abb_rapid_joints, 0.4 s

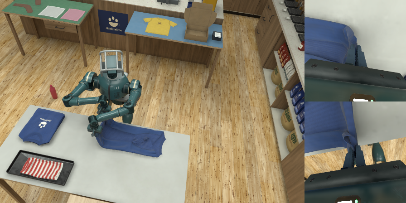R joints 95 15 -77 113 -80 98 101, 319 14 938, 0 5 -100, -1 -100 -5, 7. L joints 106 4 -100 60 -73 92 55, 538 4 937, 1 4 -100, 1 -100 -4, 4. Torso joints 277. Base. Camera 1533 531 2618, -66 -6 -75, -18 98 7
T_ROB_R: MoveAbsJ [95.2,14.8,-76.9,113.5,-79.8,98.2,100.8], vmax, fine, tool0;
T_ROB_R: g_MoveTo 6.8;
T_ROB_L: MoveAbsJ [106.2,4.0,-99.9,60.4,-73.3,92.2,55.5], vmax, fine, tool0;
T_ROB_L: g_MoveTo 4.3;
Set_torso [277.1];
Set_base [0.0,0.0,0.0];

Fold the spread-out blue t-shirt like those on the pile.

T_ROB_R: MoveAbsJ [102.2,9.6,-78.7,106.8,-74.1,98.4,100.2], vmax, fine, tool0;
T_ROB_R: g_MoveTo 6.6;
T_ROB_L: MoveAbsJ [108.1,8.2,-97.9,61.9,-71.4,93.8,53.5], vmax, fine, tool0;
T_ROB_L: g_MoveTo 0.0;
Set_torso [276.1];
